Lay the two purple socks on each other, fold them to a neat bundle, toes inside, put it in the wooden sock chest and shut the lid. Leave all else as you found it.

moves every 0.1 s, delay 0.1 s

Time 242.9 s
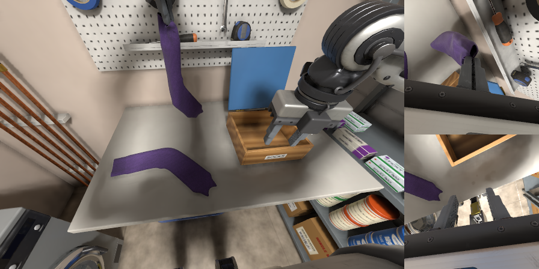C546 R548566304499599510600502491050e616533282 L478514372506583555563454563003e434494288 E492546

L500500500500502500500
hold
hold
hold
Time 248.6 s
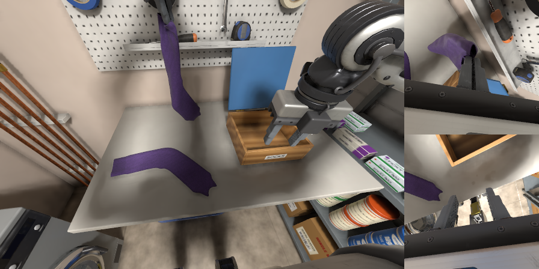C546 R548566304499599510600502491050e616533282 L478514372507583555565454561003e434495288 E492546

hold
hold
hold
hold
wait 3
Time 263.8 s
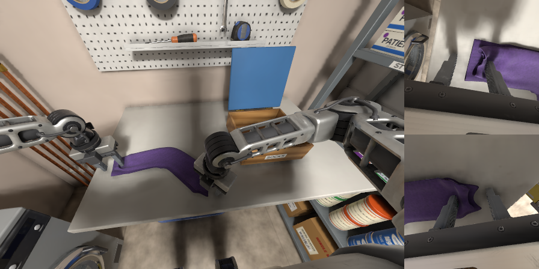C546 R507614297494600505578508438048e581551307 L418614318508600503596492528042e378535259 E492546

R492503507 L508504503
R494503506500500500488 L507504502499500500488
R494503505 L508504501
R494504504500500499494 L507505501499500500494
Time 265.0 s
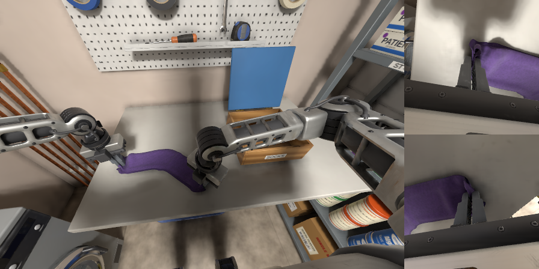C546 R502614301493600505578509438005e577551309 L424614320508600503595491528004e380536264 E492546

hold
hold
R499498502498500497500 L500505499499500499500
R496491503496500494500 L500505499500500498500
R490481505496500495500 L499504499501500495500
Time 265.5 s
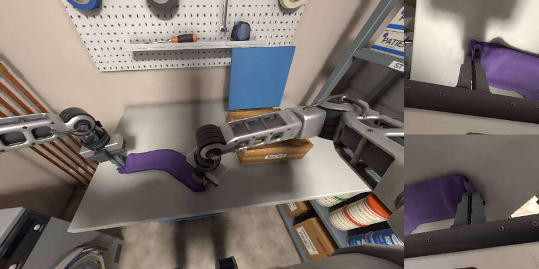C546 R502613302496600503578505438004e576550309 L424614320510600503595490528004e380536263 E492546

R483474508498498497500 L499503499501500493500
R473472513499495499500 L500502499502500490500
R464474517500492500500 L500501499503500487500
R458483519500490500500 L500499499504500485500
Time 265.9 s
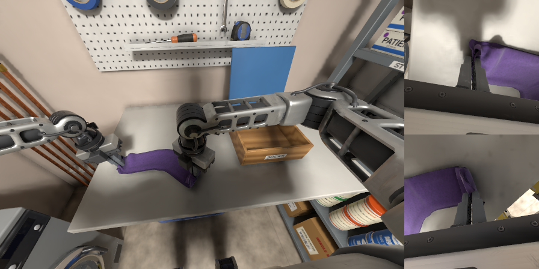C546 R492602306499600500581500442004e566545312 L424614320522597506593477528004e378537259 E492546

R455493521501488501500 L500498499505500484500
R454500522501487502500 L500497500504500485500
R456503520502488503500 L500496500504500486500
R464507517502491503500 L500497500504500488500
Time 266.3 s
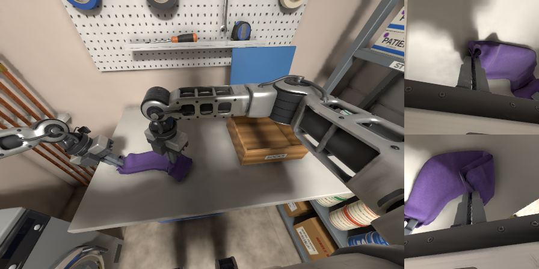C546 R473599315498600500590502457004e548542313 L425613319543590512586456525004e375539251 E492546

R472511514502493503500 L499498500503499491500
R477516512502495503500 L500499500502500494500
R480519510501496503500 L500499500501500496500
R484519507
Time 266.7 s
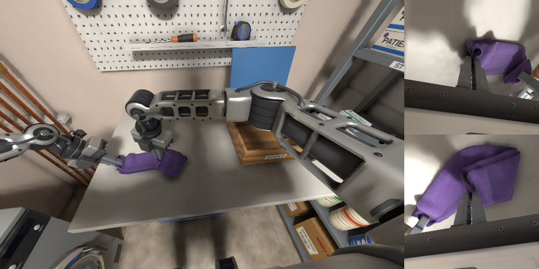C546 R461605321494600502594506466004e536544311 L424612319553583515580444524004e374541247 E492546

R488515506501499502526
R494508504501499501500
R498502501
hold
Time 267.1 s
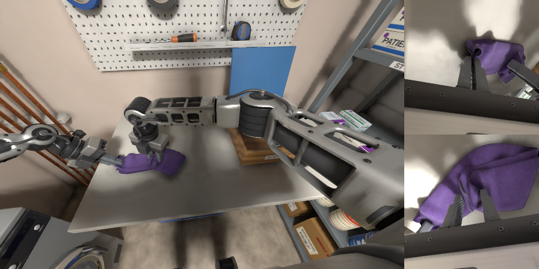C546 R457610323493600502595508468030e531547309 L424612319554583516579444524004e374541247 E492546

hold
hold
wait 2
R501490500 L501501500
R501480500500500501540
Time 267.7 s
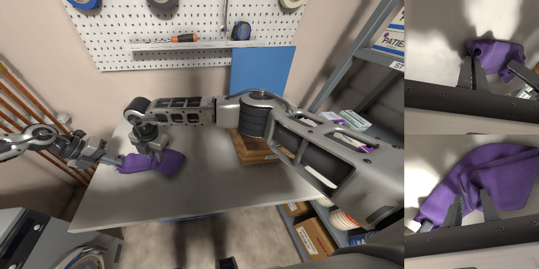C546 R457609323493600502595508468030e531547309 L424612319554583516579444524004e374541247 E492546

R505472499500502500540 L500501500501501500500
R513468498499506500540 L500499500
R531470495498514499540 L502493500500500502500
R550475494498522499534 L506485500498499504500
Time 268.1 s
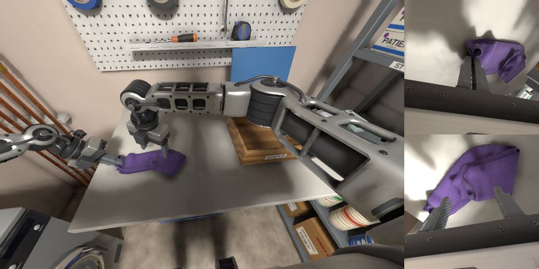C546 R461597322492600502592508462090e535542311 L425612319554583516580444523004e374541247 E492546

R560479492498527499500 L513478500497500508500e501488507
R562481491497529498500 L520473500497502510500e503485513
R563482491497529498500 L529470499497504512500e507484522
R564482491498529498500 L538471499496507513500e512484533
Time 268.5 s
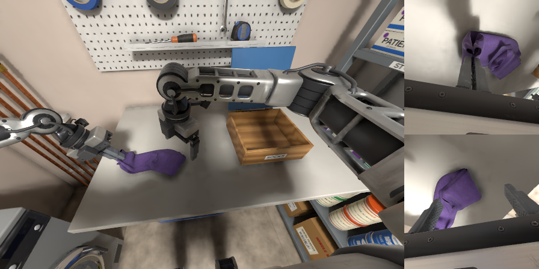C546 R487587319495600502569505428109e558537314 L431601319543589512586455524004e374536250 E492546

R564484491498529498500 L544479499497509514500e520484541
R563486492497529498500 L547489499498510515500
R560488492498528498500 L549498499498512515500
R553490492498525498500 L549503499499513514500
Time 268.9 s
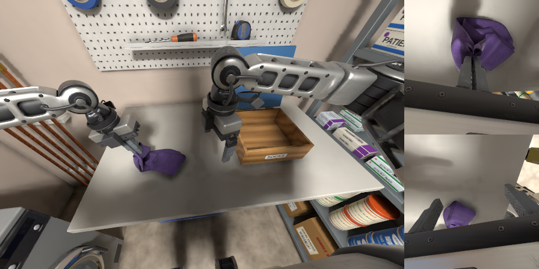C546 R514580315497600501533502405109e584534308 L451593319523597504596476512004e383529267 E492546

R539495494498518498500 L546507499499512512500
R524497497499511498500 L540509499499510509500
R511499499 L533512499499508507500
L527515499500506505500
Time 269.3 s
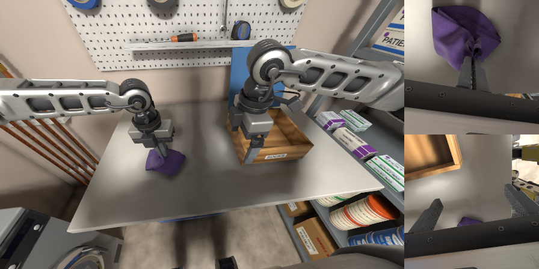C546 R529577312499600500509500400109e599533299 L470597318507600500600493496004e401527285 E492546

L522518500501504503500e526503515
L519520500501503503500e522507512
R500500500500501500500 L515519499501503502500e518509509
L511516499500502501526
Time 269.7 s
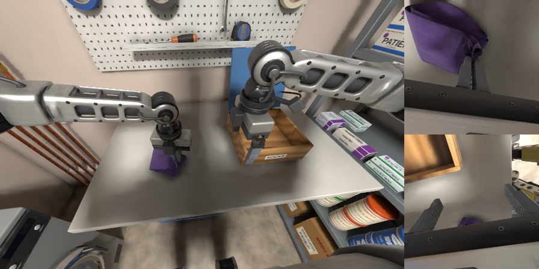C546 R529578312500600500509500400109e599533299 L480605318501600500599499490004e413530292 E492546

R500500500500500500500 L506508500
L503501500500500499500
L508499499500500494500
L516500498499500488500
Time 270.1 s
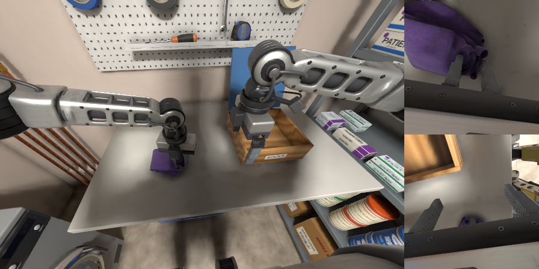C546 R529578312500600500509500400109e599533299 L482608317502600500599498489030e417532294 E492546

L522499498498500484500
L523497498498500484500
L514497499499500490500
L505499499500500496500
